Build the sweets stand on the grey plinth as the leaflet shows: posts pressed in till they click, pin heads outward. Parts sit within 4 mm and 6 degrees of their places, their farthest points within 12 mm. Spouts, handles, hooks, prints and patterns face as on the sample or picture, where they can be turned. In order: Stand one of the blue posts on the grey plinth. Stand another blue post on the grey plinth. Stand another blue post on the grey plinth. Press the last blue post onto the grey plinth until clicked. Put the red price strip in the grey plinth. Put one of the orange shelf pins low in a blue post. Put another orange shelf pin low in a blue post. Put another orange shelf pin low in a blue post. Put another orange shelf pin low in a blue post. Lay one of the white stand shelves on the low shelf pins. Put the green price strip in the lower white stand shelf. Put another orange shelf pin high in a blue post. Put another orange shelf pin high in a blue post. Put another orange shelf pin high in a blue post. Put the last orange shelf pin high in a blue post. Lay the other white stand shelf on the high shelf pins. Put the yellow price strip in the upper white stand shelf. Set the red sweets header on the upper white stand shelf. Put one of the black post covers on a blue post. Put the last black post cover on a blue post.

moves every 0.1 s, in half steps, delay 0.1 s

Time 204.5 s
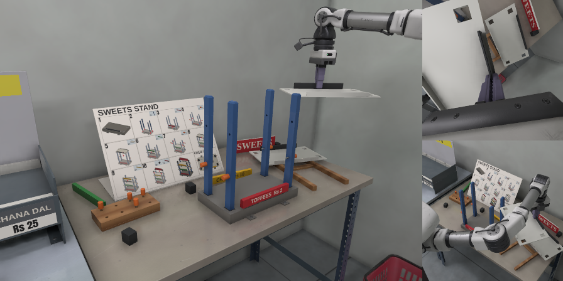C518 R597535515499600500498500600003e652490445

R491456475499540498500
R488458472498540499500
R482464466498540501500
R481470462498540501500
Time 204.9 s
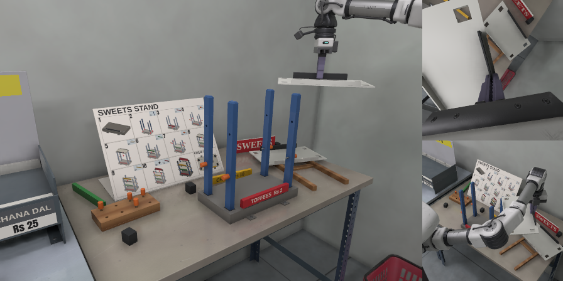C518 R595526510500600500527500596003e652483442

R478478458498540501500
R476484457498540501500
R473488456500540500500
R473492456500542500500e507488490
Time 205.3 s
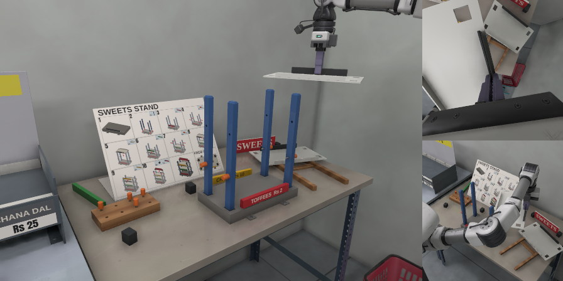C518 R590522502500600500553500585003e653478439

R471496456498540501500e508510500
R471498456499540502500e507514502
R471500456498540501500
R471500456498542501500e502502499
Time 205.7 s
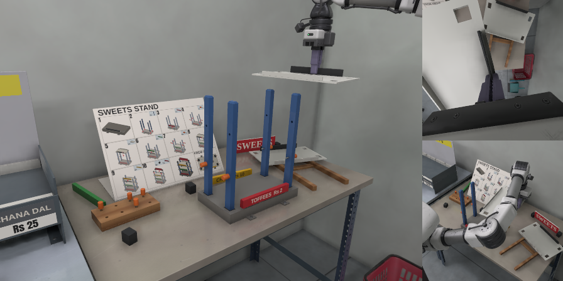C518 R584522493499600501575500566003e654478438

R471500456498540501500e502512506
R470502459499540502500e501506504
R470502459498540501500e497490497
R467500457500540500500e494496502
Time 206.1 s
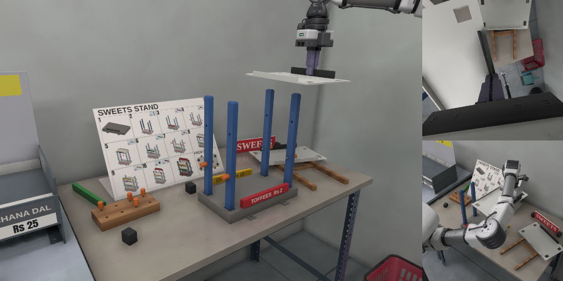C518 R578522485499600500591501542003e654479439

R467500457500540500500e494510508
R468500459499540502500e493504506
R468500459499540502500e491498505
R467498457498542501500e489508511
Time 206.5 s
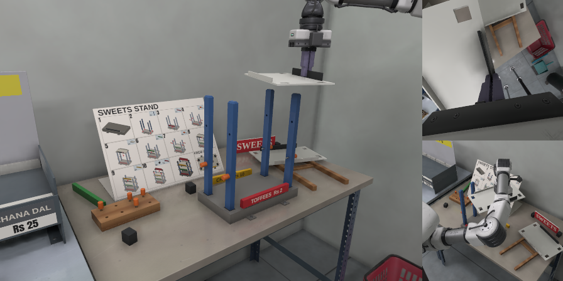C518 R571522476499600500599501515003e653478439

R466498460498540501500e487506512
R466498462499540502500e485496506
R466496460499540502500e484504511
R468496459501540502500e480506512
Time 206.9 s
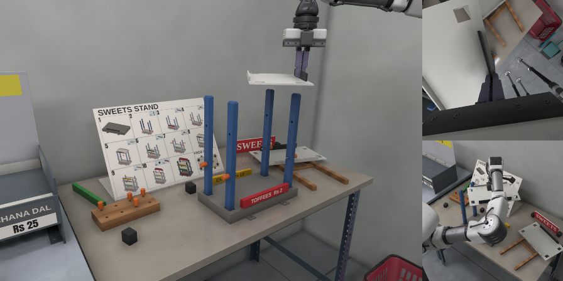C518 R564522468499600500599501486003e650478441

R466496460498540501500e479494508
R466498462498540501500e475494509
R466498460498542501500e475506515
R464498460501540502500e474500511
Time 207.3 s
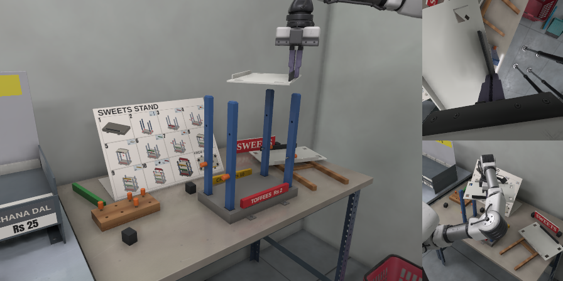C518 R558522461499600499592501462003e646478443

R465498462501540502500e473492508
R465500462501540502500e470502512
R463504458500542500500e468502513
R462508459500540500500e467490507
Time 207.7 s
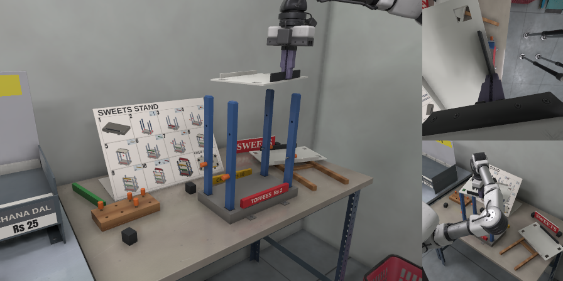C518 R550522452498600500575501434003e640478445

R461514457501534502500e465492508
R464522460499524502500e464516518
R474528472499514502500e472526520
R486526487500508500500e485520513
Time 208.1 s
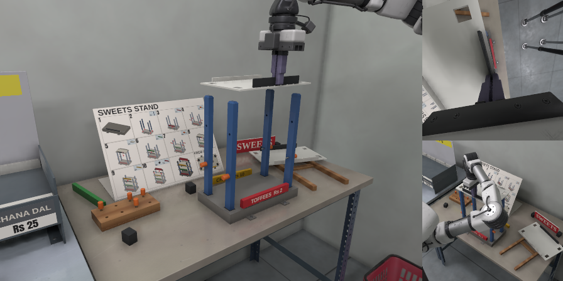C518 R542525444498600499560501420003e633478448

R495516495
R499506498
hold
hold
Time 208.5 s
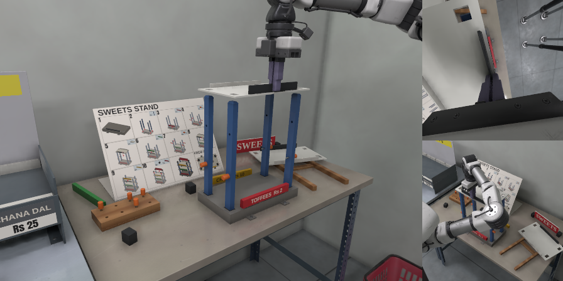C518 R541529443499600500558501418003e631481450

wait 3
R498502501
R498506499
R496510499502500501500
R498510499
